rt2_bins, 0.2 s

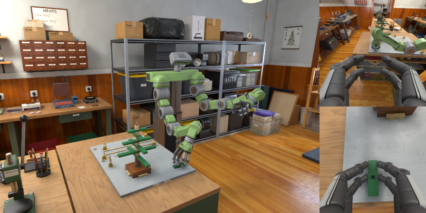R 605 -382 40, -1 -50 -87, -100 3 0, 17, tips 18 -16 147, 18 17 147, -18 20 148, -18 -19 148. L 631 100 321, 3 -92 -39, -100 -3 0, 38, tips 18 27 147, 18 -27 147, -18 -27 147, -18 27 147. Base. Camera 1635 -1133 749, -83 49 -25, 51 86 0

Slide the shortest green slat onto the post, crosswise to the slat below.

0 128 128 133 128 128 128 222 128 128 128 128 128 128 128 127 128 128 129 128 128 128 128 128 128 128 179 128 128 128 128 128 128 128 128 128 128 128 128 128 128 128
